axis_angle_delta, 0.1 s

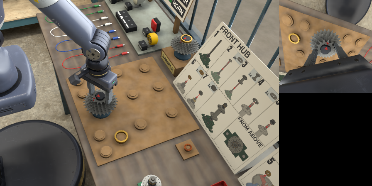R 370 -190 88, 1 1 -100, -56 83 0, 60. Base. Camera 213 -766 828, 30 56 -77, 92 -40 7

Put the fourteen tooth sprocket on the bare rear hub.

position: -0.1 0.0 0.0; gripper: 7.4
base: 0.0 0.0 0.0
